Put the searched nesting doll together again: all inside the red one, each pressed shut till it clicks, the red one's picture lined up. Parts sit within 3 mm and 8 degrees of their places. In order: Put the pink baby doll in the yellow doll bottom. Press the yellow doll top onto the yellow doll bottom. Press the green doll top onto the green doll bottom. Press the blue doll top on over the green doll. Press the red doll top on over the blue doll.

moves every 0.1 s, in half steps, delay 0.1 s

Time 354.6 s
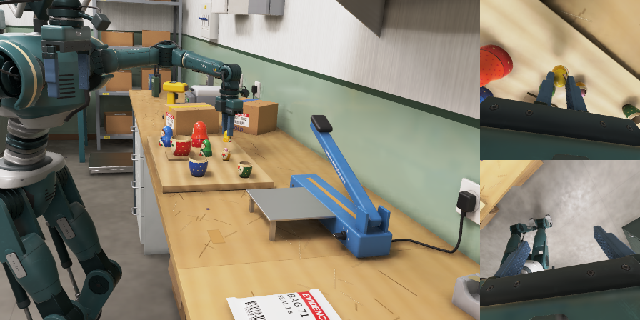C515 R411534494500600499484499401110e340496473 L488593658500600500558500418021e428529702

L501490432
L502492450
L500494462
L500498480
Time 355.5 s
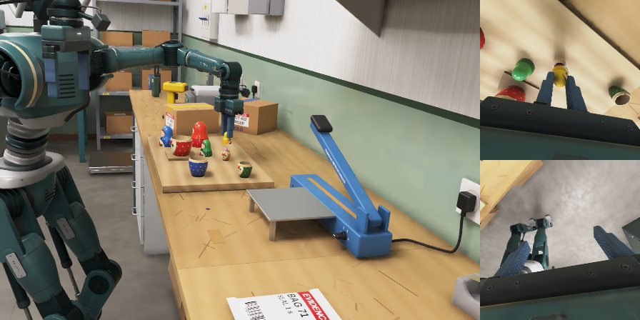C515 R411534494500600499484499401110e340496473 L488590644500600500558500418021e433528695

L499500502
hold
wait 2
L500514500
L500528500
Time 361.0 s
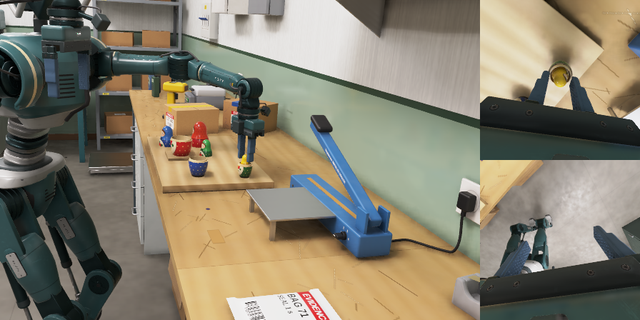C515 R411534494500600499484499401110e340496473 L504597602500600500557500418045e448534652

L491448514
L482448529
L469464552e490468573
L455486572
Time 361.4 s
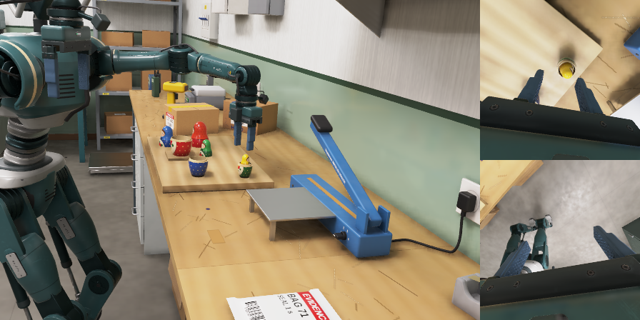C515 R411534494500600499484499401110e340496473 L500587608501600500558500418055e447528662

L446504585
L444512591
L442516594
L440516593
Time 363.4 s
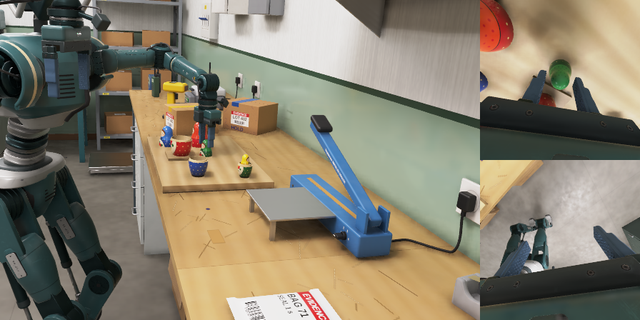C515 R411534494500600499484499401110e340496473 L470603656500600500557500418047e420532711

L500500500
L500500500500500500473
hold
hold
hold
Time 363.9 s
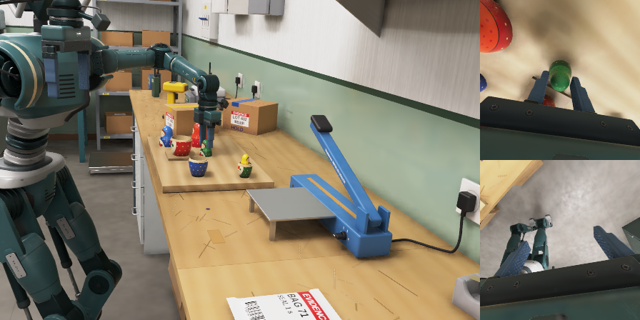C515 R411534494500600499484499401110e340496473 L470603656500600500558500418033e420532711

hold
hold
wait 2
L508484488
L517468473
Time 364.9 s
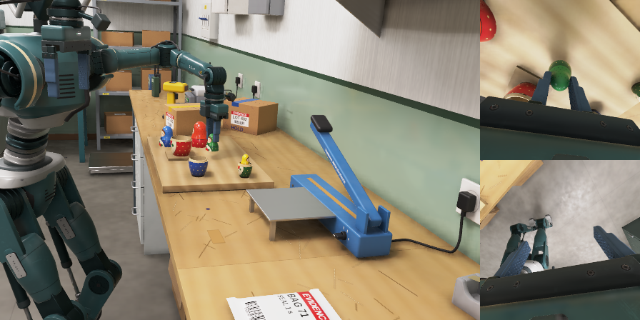C515 R411534494500600499484499401110e340496473 L478593643500600500558500418031e430529700

L553462417e554480419
L553466417e549482415
L552468418e540482415
L552470418
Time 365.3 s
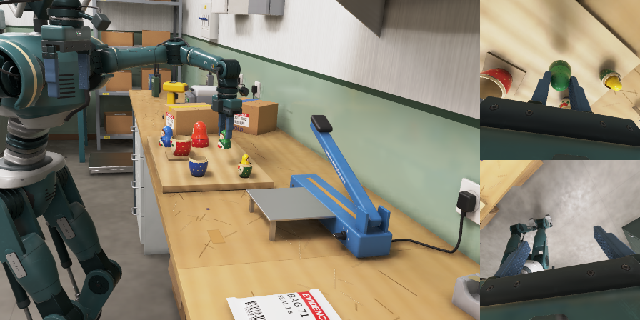C515 R411534494500600499484499401110e340496473 L489586625500600500558500418031e440525682

L552470418
L549474419
L543484432
L536490442
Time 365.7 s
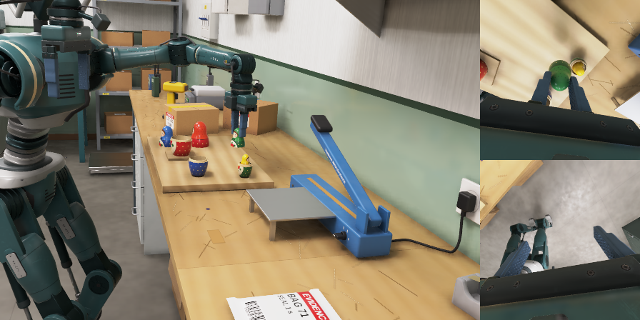C515 R411534494500600499484499401110e340496473 L500580608500600500558500418031e446524662

L528502460
L519510474
L510510487
hold
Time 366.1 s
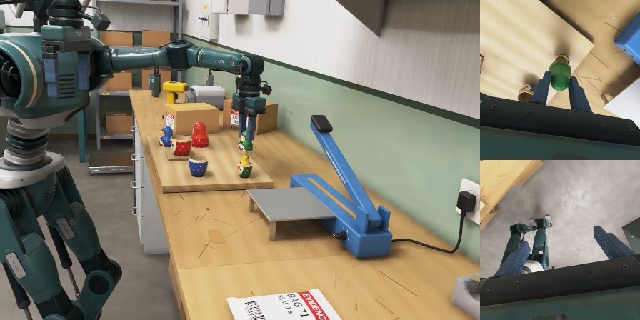C515 R411534494500600499484499401110e340496473 L504581602500600500558500418031e447526652

L500500500
hold
L500504500
L500522500
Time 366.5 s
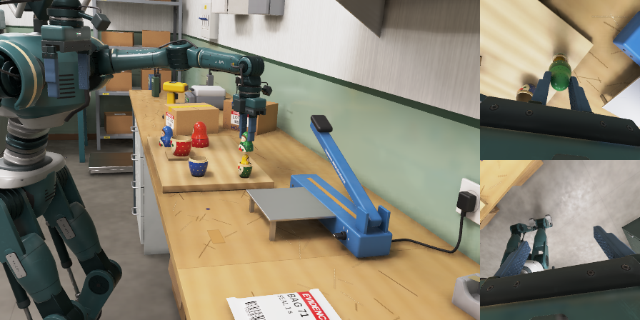C515 R411534494500600499484499401110e340496473 L504581602501600500558500418031e447526652

L500544500
L499548502
L500538500
L500526500
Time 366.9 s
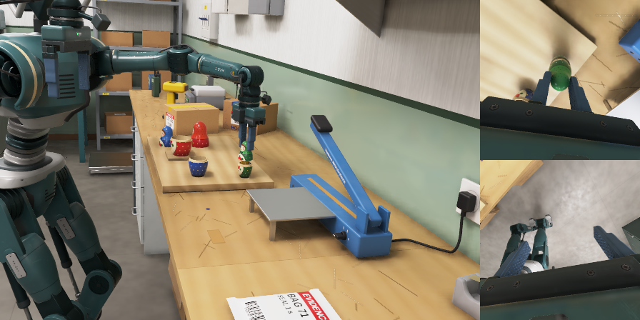C515 R411534494500600499484499401110e340496473 L504590602500600500557500418031e448530652

L500516500
L500510500
L500508500
hold
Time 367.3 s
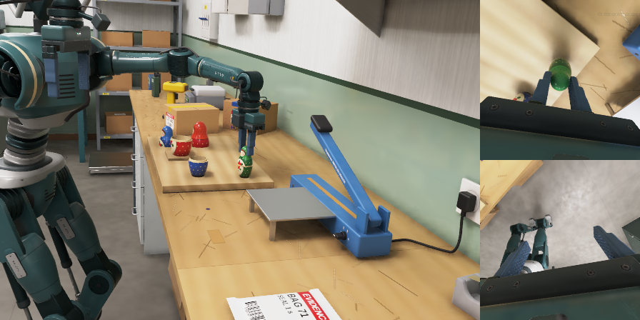C515 R411534494500600499484499401110e340496473 L504593602500600500557500418031e448532652

L500502500
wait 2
L500504500
L500506500
L500508500
L500512500
hold
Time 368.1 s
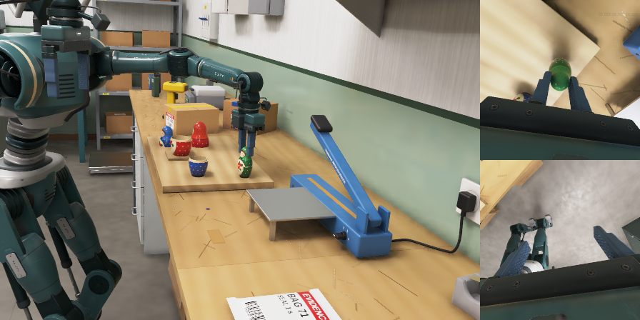C515 R410534494500600499484499401110e340496473 L504593602501600500558499418031e448532652

hold
L496490500
L489468499
L474444499
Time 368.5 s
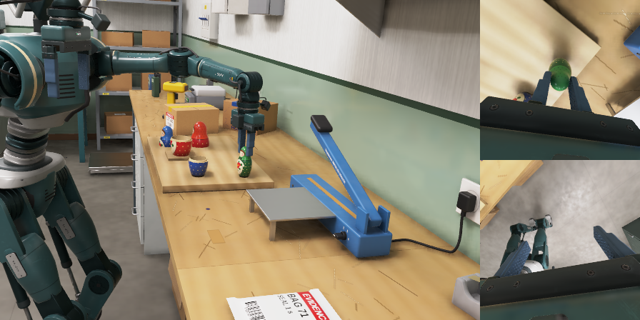C515 R411534494500600499484499401110e340496473 L503591602500600500558500418031e448530653

L453434496
L432440494
L417454494
L411468496
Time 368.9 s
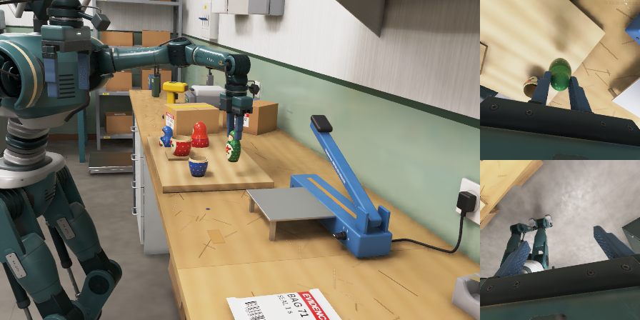C515 R411534494500600499484499401110e340496473 L490579601501600500557499418031e446522663

L411478496e487474541
L420488495e488480534
L434494495e492486523
L450496494
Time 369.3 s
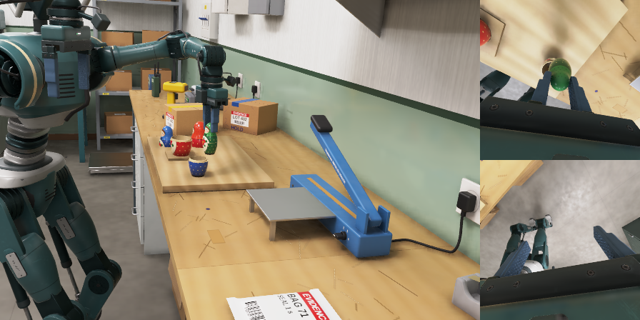C515 R410534494500600499484499401110e340496473 L473576600501600500557500418031e443518670

L464498496
L481498498
hold
L500500500
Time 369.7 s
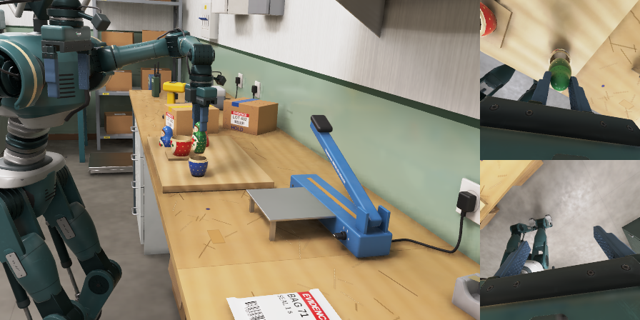C515 R411534494500600499484499401110e340496473 L468575600500600500558500418031e443517671

hold
L500504500
L498524499
L498548499
L500564500
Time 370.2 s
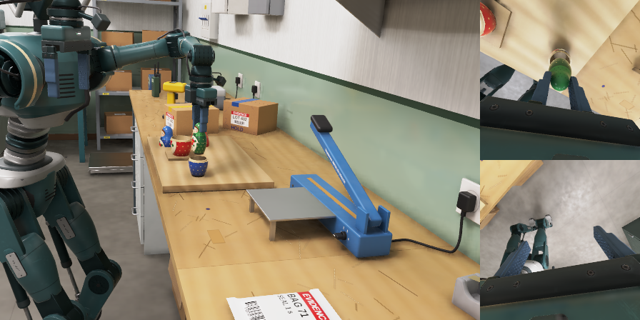C515 R410534494500600499484499401110e340496473 L468579600500600500558500418031e444520671

L500564500
L498554499
L500538500
L500520500
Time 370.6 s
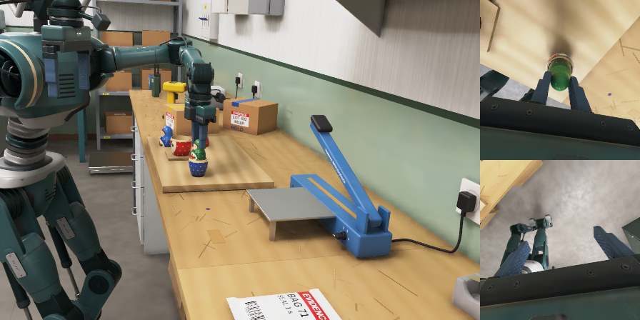C515 R411534494500600499484499401110e340496473 L468591599500600500557500418031e445525671

hold
hold
L500500500498500499514
hold
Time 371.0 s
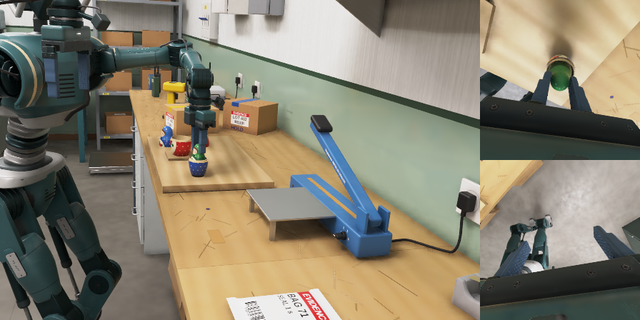C515 R411534494500600499484499401110e340496473 L468592600501600500557499418033e445526671

L500500500500500500500
hold
L500488500500500500520
L500466500
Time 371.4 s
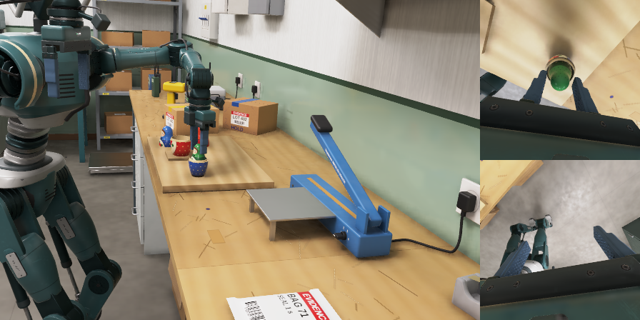C515 R411534494500600499484499401110e340496473 L468592600501600500557499418053e445525671

L497442507
L493424519e486460520
L485426537e479462539
L475446557e473474556
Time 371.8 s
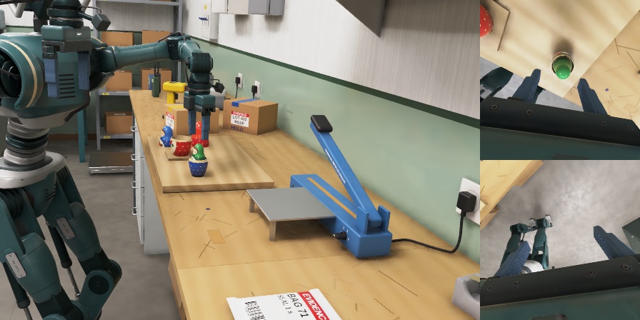C515 R411534494500600499484499401110e340496473 L467579602501600499558499418065e443520673

L466472577e465486574
L462496590e457500586
L458512598e450514591
L457520599
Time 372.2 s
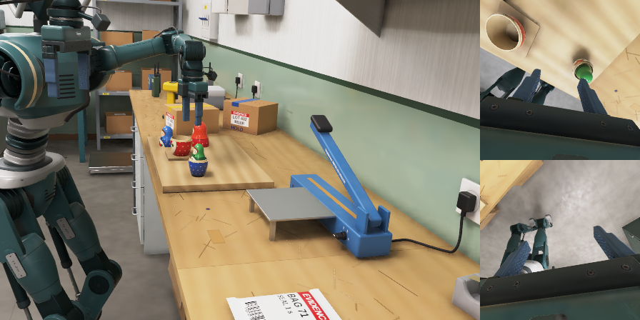C515 R411534494500600499484499401110e340496473 L458575622501600499557499418065e433518694

L458522598
L456524597
L456524597
L457524599
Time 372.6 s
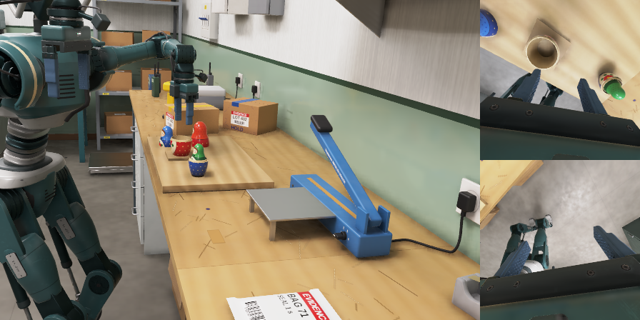C515 R411534494500600499484499401110e340496473 L449580642501600499557499418065e417525712

L458524598
L457524599502500501500
L456522597
L458522593
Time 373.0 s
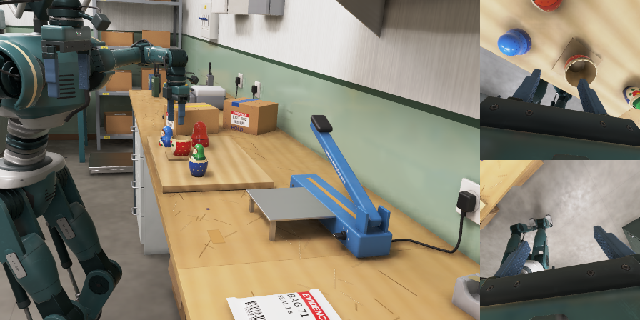C515 R411534494500600499484499401110e340496473 L440585663501600499557499418065e395534725

L462520586
L467516575
L474514561
L480510546
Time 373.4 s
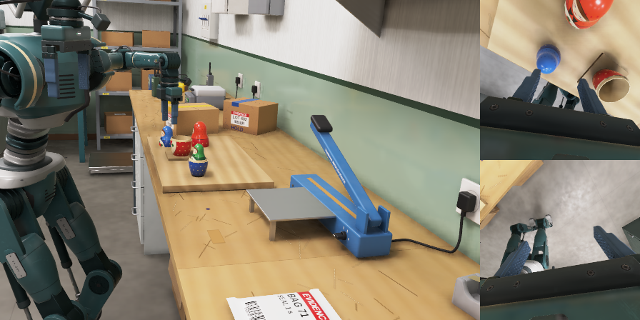C515 R410534494500600499484499401110e340496473 L433589679501600499557499418065e375540729

L488506530e470516499
hold
L499502502
hold
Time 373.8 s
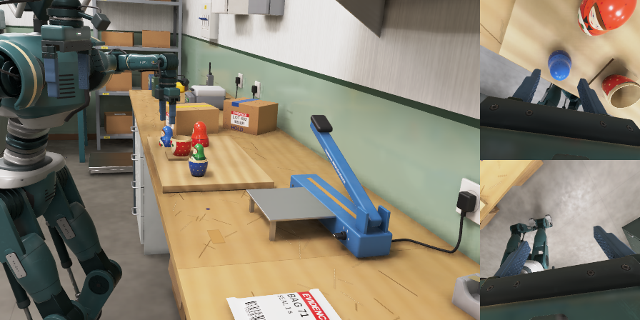C515 R411534494500600499484499401110e340496473 L432590683501600499557499418065e371542729

L500500500
L500508500
L500524500
L500538500500500500492
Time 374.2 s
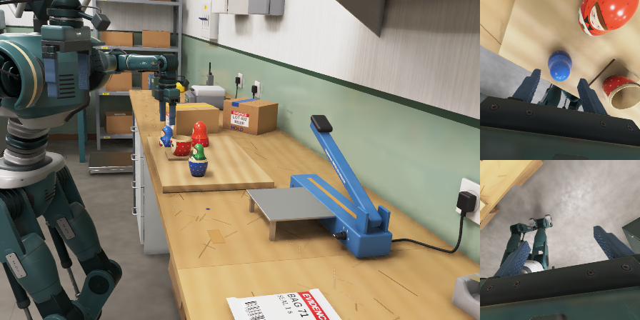C515 R411534494500600499484499401110e340496473 L432592683501600500557499418065e371542729

L500542500
L500538500
L500532500
L500520500
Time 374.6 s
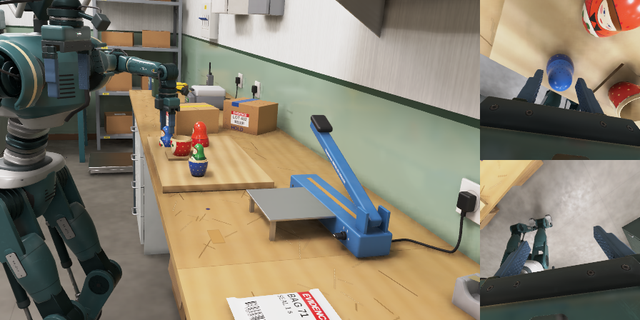C515 R411534494500600499484499401110e340496473 L432600683501600500557499418057e371541729

hold
hold
L500500500500500500474
hold
hold
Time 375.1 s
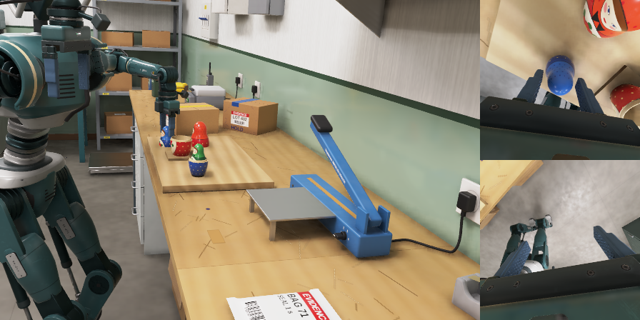C515 R411534494500600499484499401110e340496473 L432601683501600499557499418052e371541729

hold
hold
hold
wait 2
L503474495
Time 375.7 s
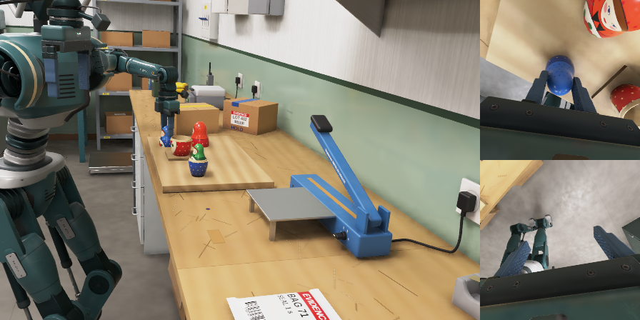C515 R411534494500600499484499401110e340496473 L432601683501600499557499418041e371541729

L506448487
L515432467
L524428445
L533434425
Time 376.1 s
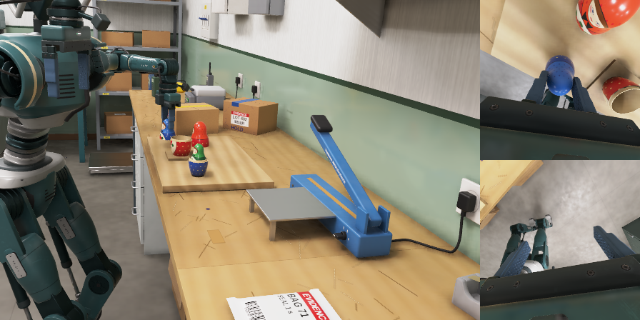C515 R410534494500600499484499401110e340496473 L434590678501600500557499418041e379539728

L540446411
L544460403e618452461
L544468397e613444452
L545474395
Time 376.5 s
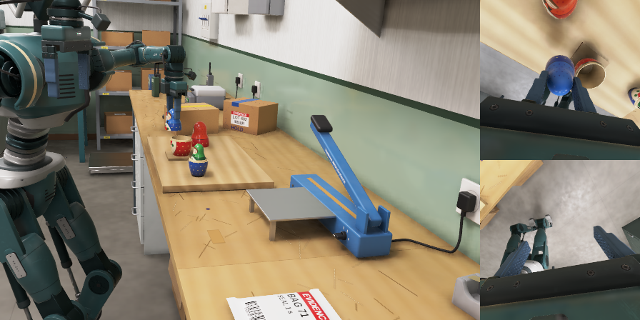C515 R411534494500600499484499401110e340496473 L442579659500600500557500418041e404529721

L544478397
L544482397
L547480396
L545480395
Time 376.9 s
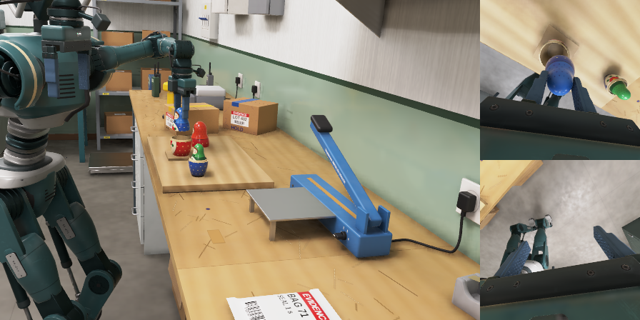C515 R411534494500600499484499401110e340496473 L451575637500600501557500418041e424520705

L545482395
L545484400e557474403
L544486402
L539492412
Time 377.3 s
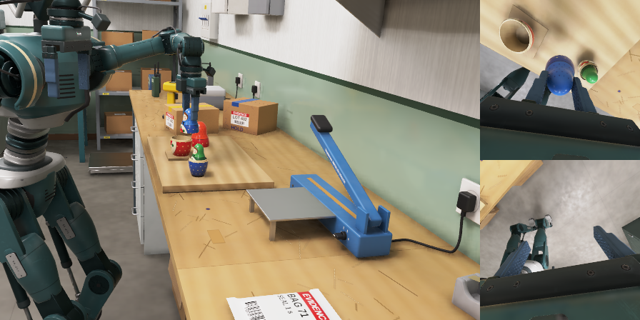C515 R411534494500600499484499401110e340496473 L461571615500600501557501418041e437515684

L533500425
L526510446
L516516466
L507512486
